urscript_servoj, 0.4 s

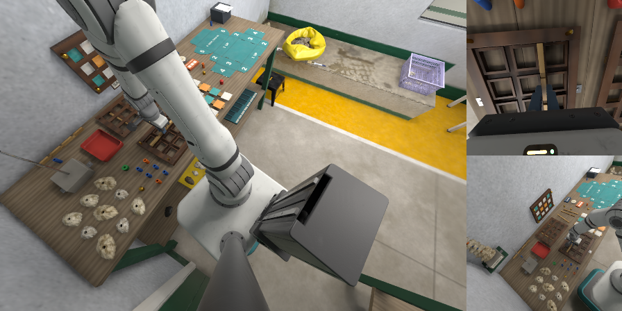R joints 0 24 129 -1 21 80, 484 -3 865, 11 0 -99, 98 17 11, 9. Torso joints 477. Base. Camera -38 104 1486, 26 -32 -91, -77 -63 0
servoj([0.0042, 0.4147, 2.2479, -0.0110, 0.3698, 1.4025])
rq_move(234)
set_torso([0.477])
set_base([0.000, 0.000, 0.0000])

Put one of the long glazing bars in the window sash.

servoj([0.0018, 0.4361, 2.2526, 0.0085, 0.3418, 1.3864])
rq_move(255)
